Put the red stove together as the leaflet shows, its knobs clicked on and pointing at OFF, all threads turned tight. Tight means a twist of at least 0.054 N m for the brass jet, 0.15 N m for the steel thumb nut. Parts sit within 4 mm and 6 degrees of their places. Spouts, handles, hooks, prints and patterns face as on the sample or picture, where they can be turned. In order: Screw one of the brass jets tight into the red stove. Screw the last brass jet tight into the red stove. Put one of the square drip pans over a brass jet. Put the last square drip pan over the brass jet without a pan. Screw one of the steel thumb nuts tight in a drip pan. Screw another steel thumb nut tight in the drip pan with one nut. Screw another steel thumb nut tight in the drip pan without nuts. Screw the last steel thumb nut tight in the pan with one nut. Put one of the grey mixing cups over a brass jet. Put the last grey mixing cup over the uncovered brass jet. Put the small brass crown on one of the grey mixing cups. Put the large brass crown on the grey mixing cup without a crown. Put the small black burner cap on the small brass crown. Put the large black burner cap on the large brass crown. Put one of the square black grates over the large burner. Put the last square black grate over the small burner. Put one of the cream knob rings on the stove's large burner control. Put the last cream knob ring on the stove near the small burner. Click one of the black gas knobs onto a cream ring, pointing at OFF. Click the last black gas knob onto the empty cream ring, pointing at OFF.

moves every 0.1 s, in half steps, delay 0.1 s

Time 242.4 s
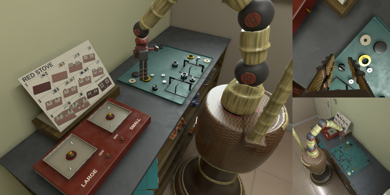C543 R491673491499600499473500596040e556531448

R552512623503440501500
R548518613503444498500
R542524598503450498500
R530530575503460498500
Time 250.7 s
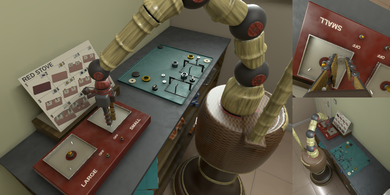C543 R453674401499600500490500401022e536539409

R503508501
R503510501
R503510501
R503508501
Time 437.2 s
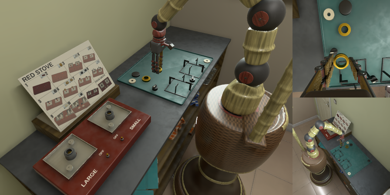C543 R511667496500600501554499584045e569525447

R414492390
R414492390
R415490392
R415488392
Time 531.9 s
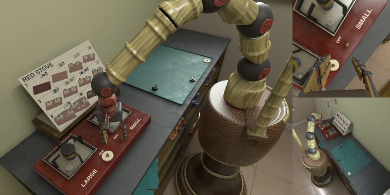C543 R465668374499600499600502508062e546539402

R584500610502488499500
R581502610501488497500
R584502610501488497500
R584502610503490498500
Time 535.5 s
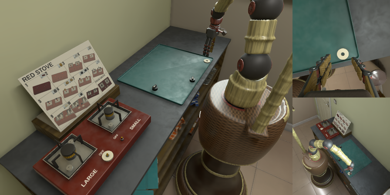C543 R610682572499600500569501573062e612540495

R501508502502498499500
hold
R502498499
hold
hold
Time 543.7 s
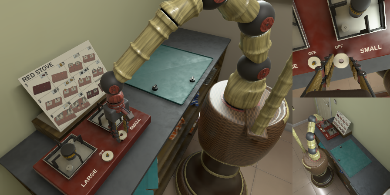C543 R468674381500600500568500573044e547538406

hold
hold
hold
hold
hold
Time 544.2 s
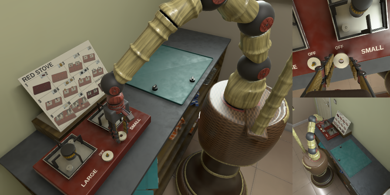C543 R467675381499600499568501573044e546539406

R505496504
hold
hold
hold
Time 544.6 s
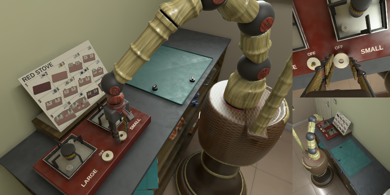C543 R468675381499600499568501573044e546539406

R501500502
R501506502
R504510502
R504512502
R503512501
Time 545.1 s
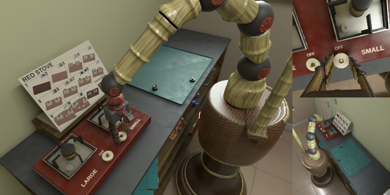C543 R468677381500600499568501573044e545540406

R503514501
R503512501
R504510502
R503506501
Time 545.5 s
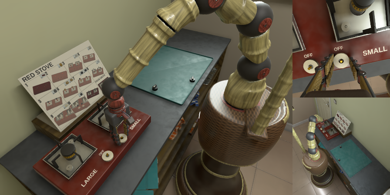C543 R468681381500600499568501573044e544541405

R503506501
hold
hold
R501498502500500500512
hold
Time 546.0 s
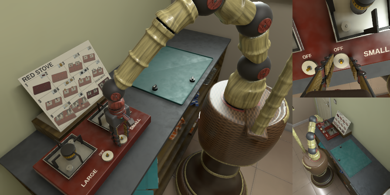C543 R468682381499600499568501573044e543542405

hold
R504498502
hold
hold
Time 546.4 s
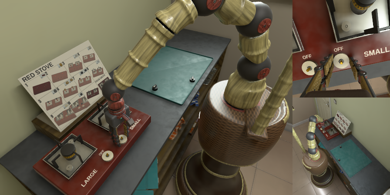C543 R468682381500600499568501573049e543542405

R503496501
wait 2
R503482501
R504466502500500500469
R504442507500494500500
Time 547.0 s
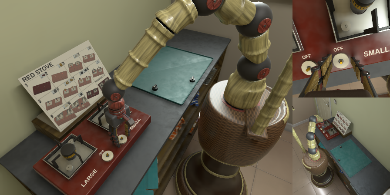C543 R468682381500600499568501573057e544542405

R508426518500484500500
R519416547500470500500
R532416577500458500500
R538422596500452500500
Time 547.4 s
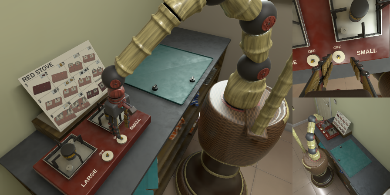C543 R469668385499600499559501581052e551534409

R542436605502450499500
R543466612502450499500
R545494615502450499500
R547516619502450499500
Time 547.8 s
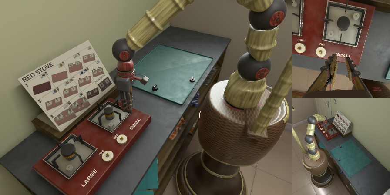C543 R477655407498600499527502596026e563525419

R545522620502450499500
R548528620503450498500
R547530619503450498500
R547532619503450501500
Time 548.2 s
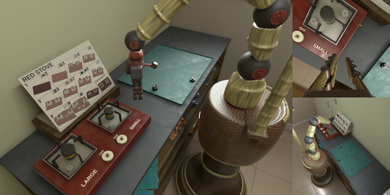C543 R486660432499600499491501600026e568523429

R547532619503450501500
R547532619503450501500
R546532617502450499500
R546534617502450499500
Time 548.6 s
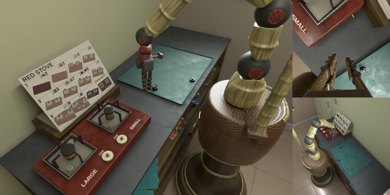C543 R495667456498600499456500590026e569524438

R545534615503452501500
R543536607503454501500
R539540593504458500500
R527544570504466500500
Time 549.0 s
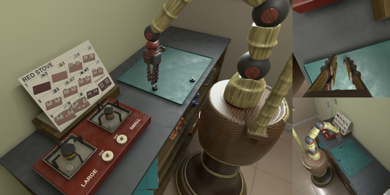C543 R504674480499600499428500569026e569527449

R519542547502474499500
R510532524502482499500
R505520509503490501500
R503508501
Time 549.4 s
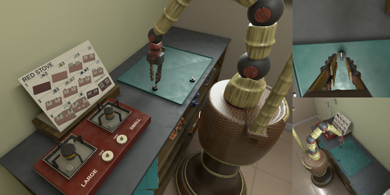C543 R509683491499600499415500553026e565532456

hold
R502498499
hold
hold
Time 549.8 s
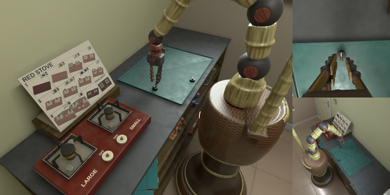C543 R509684492499600500414499552026e565533457

hold
hold
R501498497
hold
hold
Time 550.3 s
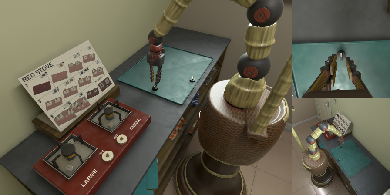C543 R509685491499600500414499552026e565533457

hold
R502506499
R502518499
R502528499
R500530500500498500500
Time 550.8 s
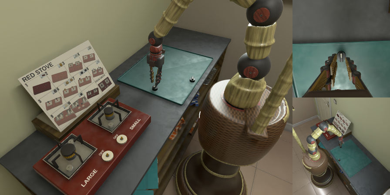C543 R509687491499600500414499552026e563534457

R503528501
R503522501
R503514498
R503508498
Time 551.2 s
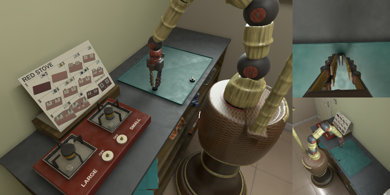C543 R508693492499600500414499551026e560538460

hold
hold
R500496500500500500490
R500496500500500500474
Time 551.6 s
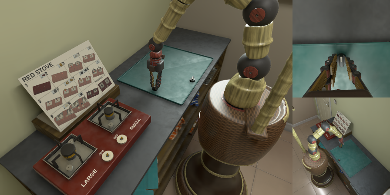C543 R509695491499600500414499551026e560538460

hold
hold
hold
hold
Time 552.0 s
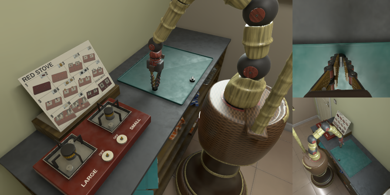C543 R508694491499600500414499551012e559538460

hold
hold
hold
hold
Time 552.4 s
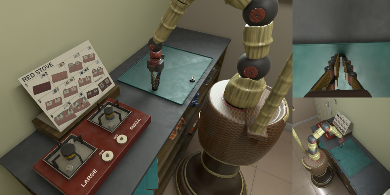C543 R508694491499600500414499551011e559538460

hold
hold
R502484499
R501466497500502500500
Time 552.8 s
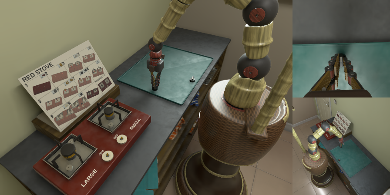C543 R508694491499600500414499551011e559538460

R496446486500510500500
R492434467500518500500
R477430437500526500500
R463432410500534500500
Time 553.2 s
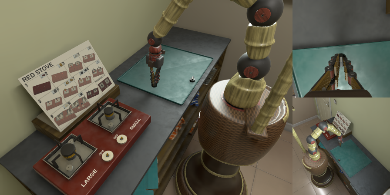C543 R507683487499600501419498559011e564533455

R457440393499536498500
R455446389497538499500
R454450388498538501500
R457452388498538501500
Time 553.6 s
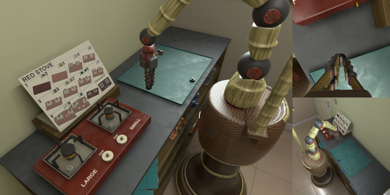C543 R497671465499600501438499578011e567527443

R456452387498538501500
R454452388496538500500
R454452388496538500500
R455452389497538502500
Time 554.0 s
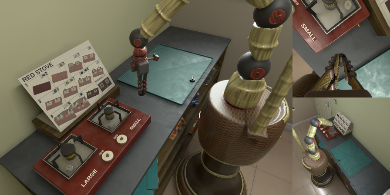C543 R488661440499600501461499592011e568524432

R454456388498538501500
R453460386498538501500
R452472384497538499500
R451480382498538501500
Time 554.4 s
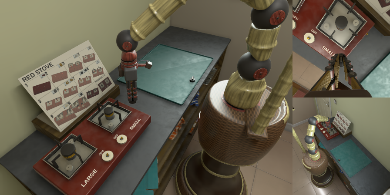C543 R478653416499600501488499599011e565524423

R453496381498538501500
R452506380497538502500
R453520381497538502500
R453528386498536501500
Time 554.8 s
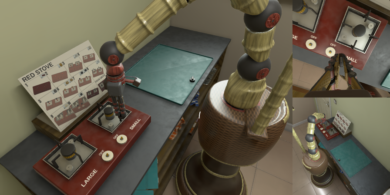C543 R467653391500600500516500599011e557528414

R457536393498534501500
R461538402497534502500
R468542419497530502500
R474542436497524502500
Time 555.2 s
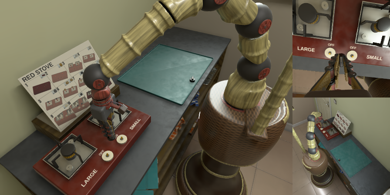C543 R458661369500600500540500592011e546538402

R483540456499520503500
R490536471499516503500
R496526486498510501500
R498514497
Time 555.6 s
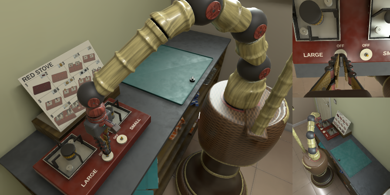C543 R455669359500600500551500586011e540545396

R501504502498502501500
hold
hold
hold
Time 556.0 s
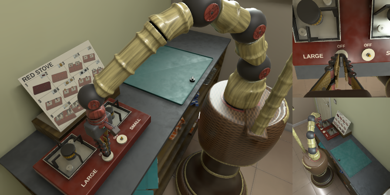C543 R455671359499600499553501585011e539547395

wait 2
R502496503
hold
R504496502
hold
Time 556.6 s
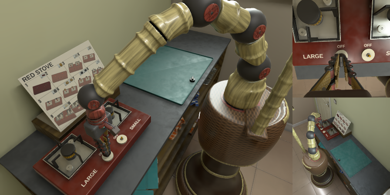C543 R454671360499600499553501585011e539547395

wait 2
R504498502
R504502502
R504506502
R503508501
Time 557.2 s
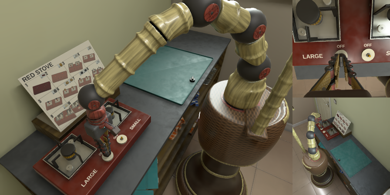C543 R455672360499600499553501585011e539547395

R503510501
R503508501
R504508502
R504506502
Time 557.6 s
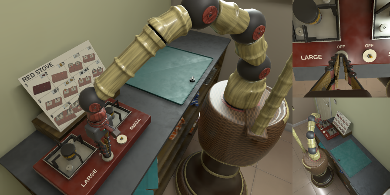C543 R455674359500600499553501585011e538548395

R504506502
R503504501
hold
hold
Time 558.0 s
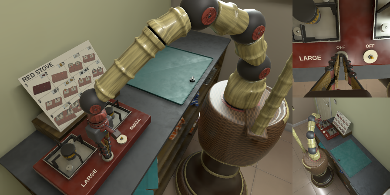C543 R455676360499600499553501585011e537549395

R503504501
R503510501
R504516502
R504522502
R504526502
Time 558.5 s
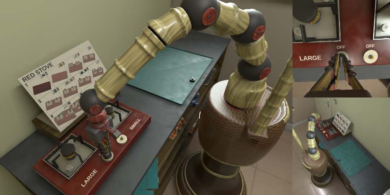C543 R455676360499600499553501585011e537549394

R504530502
R504534502
R504536502
hold
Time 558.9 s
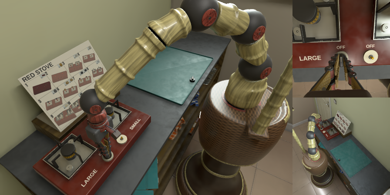C543 R455676360499600499553501585011e536550394

hold
R504526502
R504516502
R504506502
R504498502
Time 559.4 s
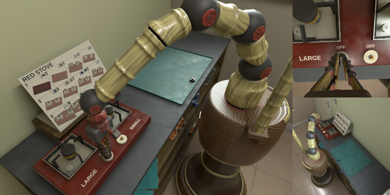C543 R455676360499600499553501585011e536550394

R504494502
R504492502
hold
hold
